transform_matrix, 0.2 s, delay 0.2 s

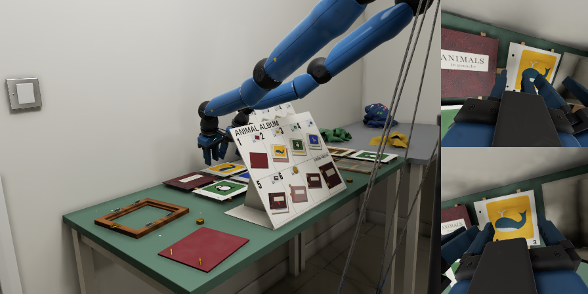R 713 -3 73, 36 6 -93, -7 -99 -9, 94. L 720 107 73, 24 -26 -93, -6 -96 26, 33. Base. Camera -267 1137 433, 66 -72 -21, -75 -66 -5
right matrix: 0.929 -0.068 0.364 0.713 -0.095 -0.994 0.055 -0.003 0.358 -0.086 -0.930 0.073; gripper: 0.094
left matrix: 0.969 -0.062 0.239 0.720 0.004 -0.964 -0.264 0.107 0.247 0.257 -0.934 0.073; gripper: 0.033
base: 0.000 0.000 0.000

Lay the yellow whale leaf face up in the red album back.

right matrix: 0.928 -0.070 0.366 0.714 -0.096 -0.994 0.054 -0.003 0.360 -0.085 -0.929 0.041
left matrix: 0.969 -0.061 0.239 0.720 0.004 -0.965 -0.264 0.108 0.246 0.257 -0.935 0.041
